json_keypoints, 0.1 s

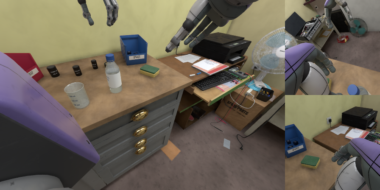R 450 210 247, -11 56 -82, 98 18 -2, 84, tips 15 -2 125, 21 97 125, 4 98 125, -12 100 122. L 375 461 276, 0 0 -100, -63 78 0, 47, tips 15 -18 124, 21 -79 125, 4 -81 125, -12 -82 122. Camera 170 60 330, 54 54 -65, 71 -71 0
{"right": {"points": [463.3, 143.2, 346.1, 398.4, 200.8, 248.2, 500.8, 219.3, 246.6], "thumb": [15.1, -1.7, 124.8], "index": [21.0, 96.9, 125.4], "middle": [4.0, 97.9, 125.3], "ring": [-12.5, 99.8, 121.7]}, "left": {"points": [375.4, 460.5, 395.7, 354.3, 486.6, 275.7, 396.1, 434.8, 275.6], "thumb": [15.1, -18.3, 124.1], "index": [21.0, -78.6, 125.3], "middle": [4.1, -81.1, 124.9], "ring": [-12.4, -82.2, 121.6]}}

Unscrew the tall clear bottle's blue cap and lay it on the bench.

{"right": {"points": [460.0, 172.2, 289.0, 386.9, 244.1, 206.5, 491.9, 270.0, 206.9], "thumb": [15.2, -5.2, 124.0], "index": [21.0, 98.6, 124.8], "middle": [4.0, 98.5, 125.3], "ring": [-12.5, 99.6, 121.7]}, "left": {"points": [382.4, 456.3, 378.7, 368.7, 490.4, 258.7, 395.9, 422.6, 258.6], "thumb": [14.5, -13.0, 123.9], "index": [21.0, -81.3, 125.1], "middle": [4.1, -80.9, 124.8], "ring": [-12.4, -81.8, 121.6]}}
